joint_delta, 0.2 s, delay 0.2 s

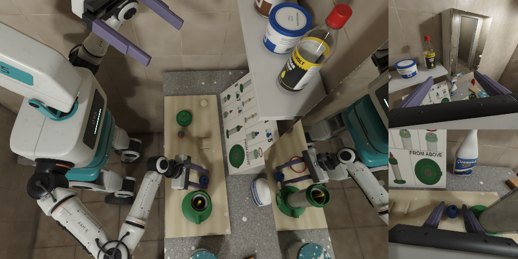R joints 90 41 -96 118 -137 79 86, 564 -150 62, 69 -3 -72, -4 -100 0, 55. L joints 137 16 -47 76 75 -98 -129, 421 28 669, 85 -43 -32, -38 -90 19, 128. Torso joints 366. Base. Camera 497 -325 1048, 1 38 -93, 100 6 3

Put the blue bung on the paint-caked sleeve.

R500500500499500500499459 B500500500
